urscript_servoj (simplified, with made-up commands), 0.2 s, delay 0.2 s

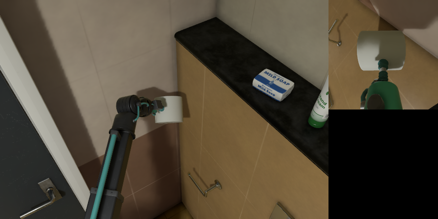R joints 34 103 167 162 -27 -63 80, 757 -574 1161, 29 -68 -67, 85 -15 51, 0. Torso joints 602. Camera 25 -311 1996, 64 -24 -73, -41 -91 -6
servoj([0.5966, 1.8058, 0.167, 0.162, -0.4664, -1.1071, 1.3980])
rq_move(255)
set_torso([0.602])

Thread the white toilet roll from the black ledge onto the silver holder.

servoj([0.5732, 1.6825, 0.165, 0.160, -0.5863, -1.0561, 1.3454])
